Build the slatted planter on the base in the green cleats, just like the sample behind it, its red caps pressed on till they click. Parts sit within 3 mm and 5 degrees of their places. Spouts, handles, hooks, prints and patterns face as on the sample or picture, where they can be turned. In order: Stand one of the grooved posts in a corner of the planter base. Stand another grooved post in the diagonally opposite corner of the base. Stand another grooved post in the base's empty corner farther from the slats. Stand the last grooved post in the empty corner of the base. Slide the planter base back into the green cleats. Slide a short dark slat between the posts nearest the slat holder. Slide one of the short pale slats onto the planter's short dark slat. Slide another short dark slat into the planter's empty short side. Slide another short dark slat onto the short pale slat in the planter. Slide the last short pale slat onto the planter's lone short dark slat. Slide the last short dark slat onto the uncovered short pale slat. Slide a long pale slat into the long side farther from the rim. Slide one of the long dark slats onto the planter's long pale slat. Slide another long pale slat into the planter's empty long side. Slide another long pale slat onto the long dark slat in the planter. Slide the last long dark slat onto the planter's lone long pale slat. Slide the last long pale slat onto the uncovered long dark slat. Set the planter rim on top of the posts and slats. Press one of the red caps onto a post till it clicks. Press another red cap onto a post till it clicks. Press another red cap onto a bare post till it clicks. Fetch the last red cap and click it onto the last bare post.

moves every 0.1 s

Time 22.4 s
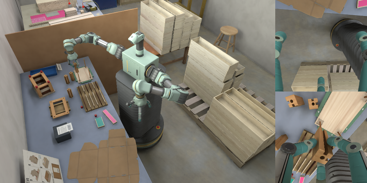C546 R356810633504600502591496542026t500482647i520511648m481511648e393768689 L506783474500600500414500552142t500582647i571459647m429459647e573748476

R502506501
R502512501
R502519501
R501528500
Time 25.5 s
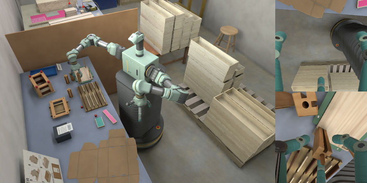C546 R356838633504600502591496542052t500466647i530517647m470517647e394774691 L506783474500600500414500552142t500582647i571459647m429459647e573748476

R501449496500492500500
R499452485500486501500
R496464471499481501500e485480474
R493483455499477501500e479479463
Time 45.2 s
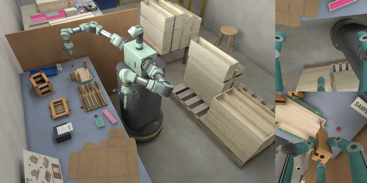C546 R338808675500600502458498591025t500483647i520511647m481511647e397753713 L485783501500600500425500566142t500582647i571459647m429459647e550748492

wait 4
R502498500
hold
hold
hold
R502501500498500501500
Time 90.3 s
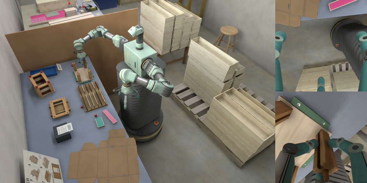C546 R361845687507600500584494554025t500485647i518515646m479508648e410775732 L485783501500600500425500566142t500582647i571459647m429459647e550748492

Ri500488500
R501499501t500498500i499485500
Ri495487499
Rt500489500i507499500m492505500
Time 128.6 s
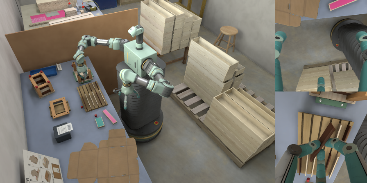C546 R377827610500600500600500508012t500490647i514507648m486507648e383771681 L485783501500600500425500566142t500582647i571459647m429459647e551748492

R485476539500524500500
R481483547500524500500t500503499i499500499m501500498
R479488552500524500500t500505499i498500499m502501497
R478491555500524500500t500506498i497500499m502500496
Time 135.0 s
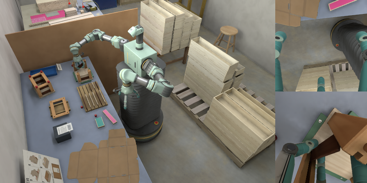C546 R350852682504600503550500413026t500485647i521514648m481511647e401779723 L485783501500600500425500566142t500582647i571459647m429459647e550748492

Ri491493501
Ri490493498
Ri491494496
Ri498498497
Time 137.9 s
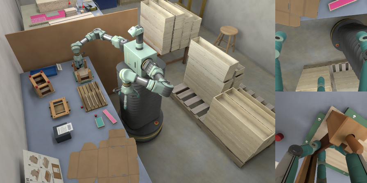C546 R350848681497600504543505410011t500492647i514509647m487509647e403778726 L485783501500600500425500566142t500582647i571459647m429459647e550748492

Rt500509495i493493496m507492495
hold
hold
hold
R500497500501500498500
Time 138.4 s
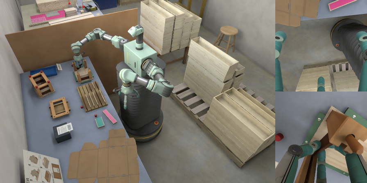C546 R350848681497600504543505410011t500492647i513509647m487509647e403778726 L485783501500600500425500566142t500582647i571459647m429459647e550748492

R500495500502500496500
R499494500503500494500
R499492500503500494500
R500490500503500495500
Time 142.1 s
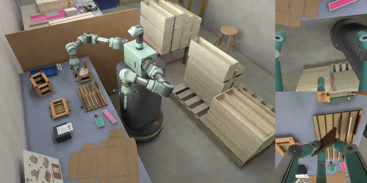C546 R362814611505598479598492482010t500492647i513509647m487508646e385769688 L485783501500600500425500566142t500582647i571459647m429459647e551748492

R511514453492479502500e494512467
R509522462492479501500
R507529472492480501500
R505536480492479501500
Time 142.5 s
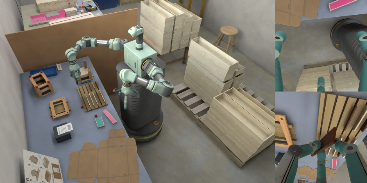C546 R365821596509596472599493508010t500492647i513509647m487508646e383774679 L485783501500600500425500566142t500582647i571459647m429459647e551748492

R503544489492479502500
R501549495492480502500
R500548500493482502500
R500542501494485502500
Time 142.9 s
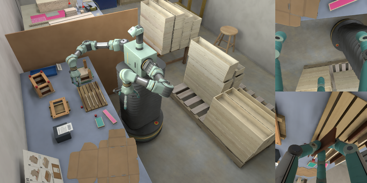C546 R366837592515593466595497532010t500492647i513509647m487508646e383784678 L485783501500600500425500566142t500582647i571459647m429459647e551748492

R500532501496489501500
R501523501498493501500
R501516501499497500500
R501512501
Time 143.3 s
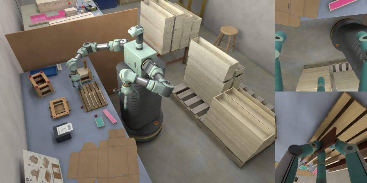C546 R366847593517592465591499542010t500492647i513509647m487508646e384790678 L485783501500600500425500566142t500582647i571459647m429459647e551748492

R501507501
hold
hold
hold
R501501501
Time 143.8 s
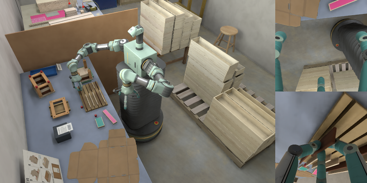C546 R366849593518592465591499542010t500492647i513509647m487508646e384791678 L485783501500600500425500566142t500582647i571459647m429459647e551748492

R501504501
R501506501
R501506500
R500505500
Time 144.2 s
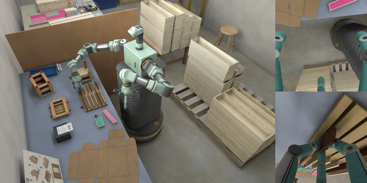C546 R366851593518592465591499542010t500492647i513509647m487508646e384792678 L485783501500600500425500566142t500582647i571459647m429459647e551748492

R501505500
R501505501
R501505501
hold
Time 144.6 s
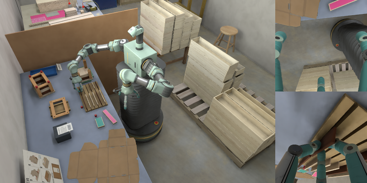C546 R366853592518592465591499542010t500492647i513509647m487508646e384793678 L485783501500600500425500566142t500582647i571459647m429459647e551748492

hold
hold
hold
Rt500491500i506503500m492505500
Rt500488499i509505500m491505499
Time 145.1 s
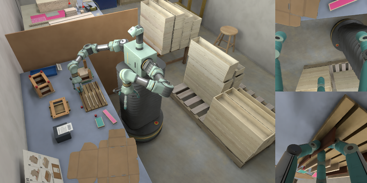C546 R366854592517592465591499542016t500488647i515509647m485510646e384793678 L485783501500600500425500566142t500582647i571459647m429459647e551748492

Rt500489497i510506499m492505498
Rt500495499i505503500m496502500
Rt500503501i499499500m501499501
Rt500505502i496497501
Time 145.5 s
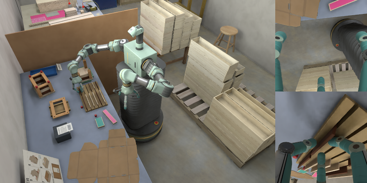C546 R366853592517592465591499542028t500482646i520513646m479513646e384793678 L485783501500600500425500566142t500582647i571459647m429459647e551748492

Rt500505501i492494501m503498501
Ri497497500
Ri500499500
Rt500501500i502501499
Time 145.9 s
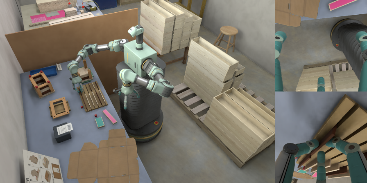C546 R366854592517592465591499542020t500486647i517509647m482511647e384793678 L485783501500600500425500566142t500582647i571459647m429459647e551748492

hold
Ri501501500
hold
R501499501501500500500
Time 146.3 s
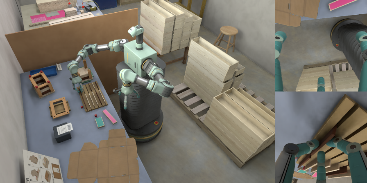C546 R366854592517592465591499542021t500486647i518510647m482511647e384793678 L485783501500600500425500566142t500582647i571459647m429459647e551748492

R501498501505500503500
R501498500510500505500
R502498498514500508500
R502498498517500509500
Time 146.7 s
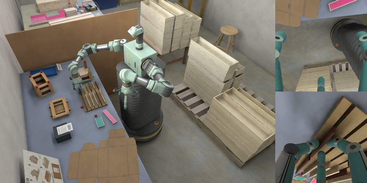C546 R366854592513595473591499542021t500486647i518510647m482511647e384791674 L485783501500600500425500566142t500582647i571459647m429459647e551748492

R502498498518500510500
R502498499518501510500
R502498499515501508500
R501498499512501506500
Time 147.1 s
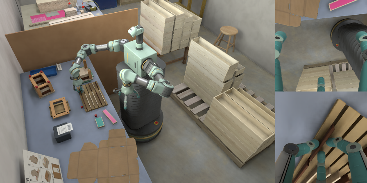C546 R366853592502600496591500541021t500486647i518510647m482511647e383785664 L485783501500600500425500566142t500582647i571459647m429459647e551748492

hold
hold
hold
R501499502
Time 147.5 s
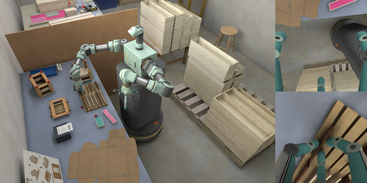C546 R366853592500600500591500541021t500486647i518510647m482511647e383783660 L485783501500600500425500566142t500582647i571459647m429459647e551748492

hold
Rt500506500i496498500m505497500
hold
Ri496498500m504497500
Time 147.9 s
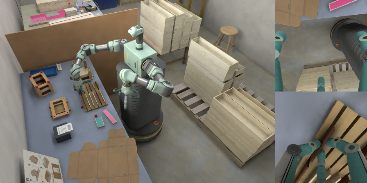C546 R366853592500600500591500541015t500490647i516509647m485510647e383783660 L485783501500600500425500566142t500582647i571459647m429459647e551748492

Rt500503499i496498499m503497499
Rt500505499i494496499m504496499
Rt500506498i493495498m506494498
Rt500507497i493494497m507493497
Rt500508495i493493495m508492496
Ri493493494m508492495
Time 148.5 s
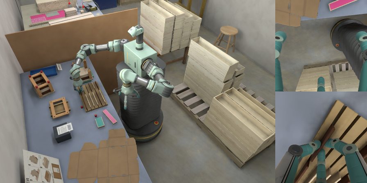C546 R366853592500600500591500541011t500491648i513508648m486508648e383783660 L485783501500600500425500566142t500582647i571459647m429459647e551748492

hold
hold
hold
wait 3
R500499502
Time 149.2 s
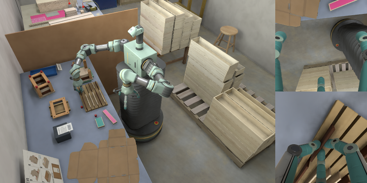C546 R366853592500600500591500541010t500491647i513508646m487508647e383783660 L485783501500600500425500566142t500582647i571459647m429459647e551748492

hold
hold
hold
R501489501
R501476501
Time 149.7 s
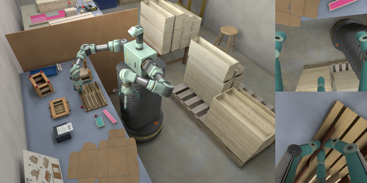C546 R366853592500600500591500541010t500491647i513508646m487507647e383783661 L485783501500600500425500566142t500582647i571459647m429459647e551748492

R500458501500506501500
R500446502500512501500
R500441505501518500500
R499442510501521500500
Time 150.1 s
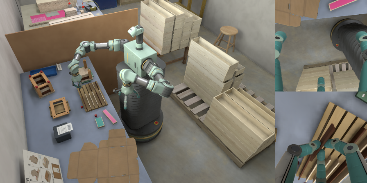C546 R366840592499600500594501534010t500491647i513508646m487507647e382774662 L485783501500600500425500566142t500582647i571459647m429459647e551748492

R497450518501523500500
R495458527500524501500
R493469539500525500500
R491477549500525500500
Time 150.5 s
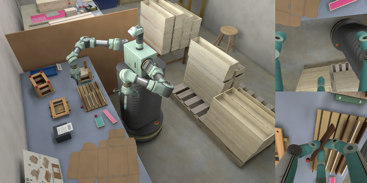C546 R365822600499600501600501503010t500491647i513508646m487507647e383766669 L485783501500600500425500566142t500582647i571459647m429459647e551748492

R489485557500524500500
R487490562500524501500
R487493564501524501500
R487494565501524501500
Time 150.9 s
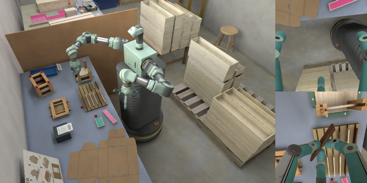C546 R361818621498600501597502474010t500491647i513508646m487507647e385765687 L485783501500600500425500566142t500582647i571459647m429459647e551748492

R488494565501524501500
R488493565500524501500
R487493565500524501500
R487493565500524501500
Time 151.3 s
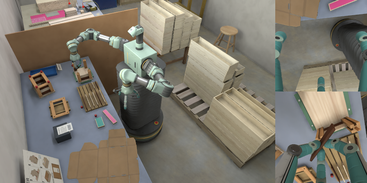C546 R357816640498600502587503451010t500491647i513508646m487507647e390766704 L485783501500600500425500566142t500582647i571459647m429459647e551748492

R487494564500524501500
R488494564501524501500
R488494564501524501500
R488495562501524501500
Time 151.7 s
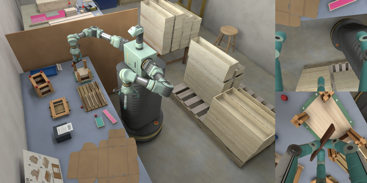C546 R353814665497600502567504426010t500491647i513508646m487507647e398767718 L485783501500600500425500566142t500582647i571459647m429459647e551748492

R490504553500523501500
R492514541500522501500
R496522524500516501500
R498523511
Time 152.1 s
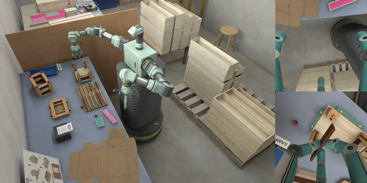C546 R350818681497600503545504411010t500491647i513508646m487507647e403770726 L485783501500600500425500566142t500582647i571459647m429459647e550748492

R501519502500503500500
R501513499500501500500
R502507499
hold
